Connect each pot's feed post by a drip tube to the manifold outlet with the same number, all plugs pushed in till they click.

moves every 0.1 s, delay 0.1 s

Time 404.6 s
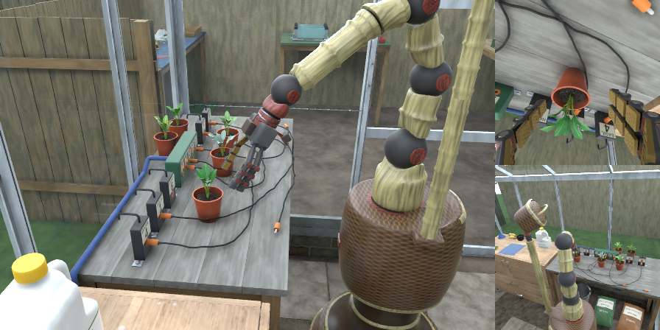C527 R487637504448585489535509407095e610528541

R527496493509483494464
R526499492509483493500
R525502491508483492500
R524506491507482493500
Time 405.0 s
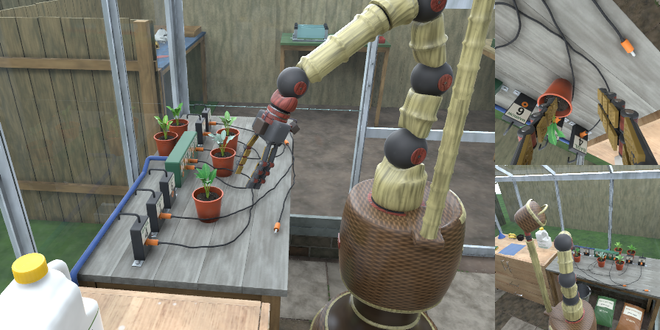C527 R498636501459590489557517420061e614527542

R523509492506482493500
R522512492506482493500
R520515493506482492500
R518517493505482491500
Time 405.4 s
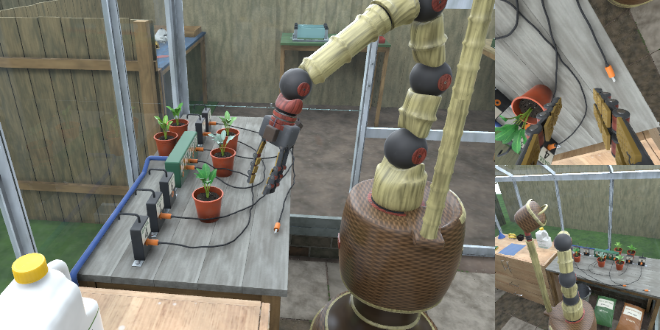C527 R507640497470595490577517439052e614527541

R516517493505483491500
R515517494504483491500
R514517495503484491500
R513517496502485492500
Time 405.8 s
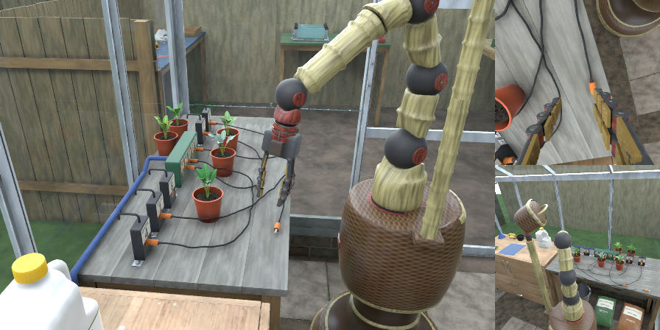C527 R514648494485599492592510462052e607528538

R510517497502488493500
R507517498501492495500
R504513499500496497500
R503506500500498499500
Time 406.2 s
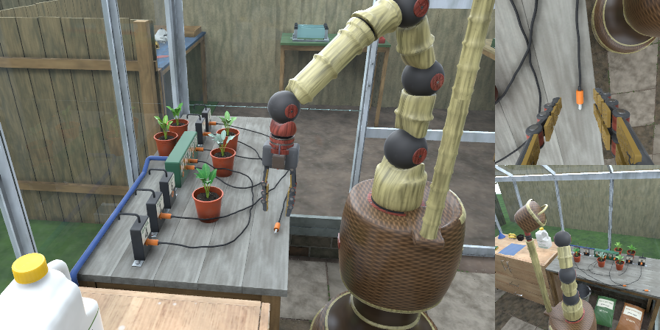C527 R518657492498600493598501480052e599530534

R502499501
hold
hold
R501505502500503500477
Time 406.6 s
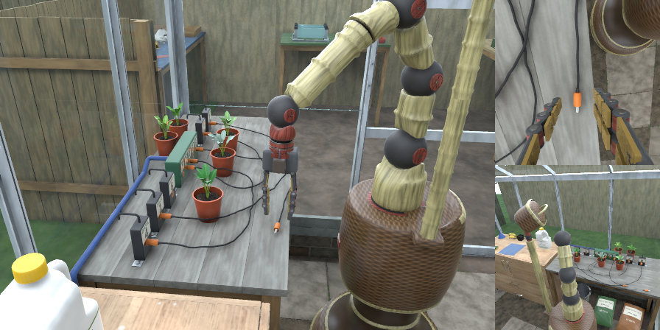C527 R518657492498600493598501481052e599530534

R502512503500505500500
R502515503
R501513502
R501512501
